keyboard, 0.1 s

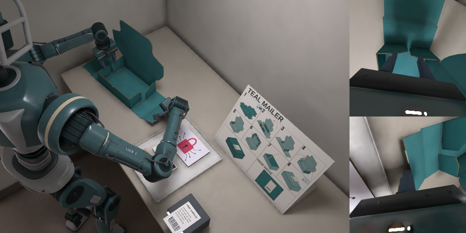R -57 1199 875, -28 87 41, -60 -49 63, 0. L -345 1151 1161, 3 100 4, 77 -5 64, 53. Base. Camera 1234, -1 81 59, 100 2 0

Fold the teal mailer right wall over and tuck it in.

R> a7 r11 w7
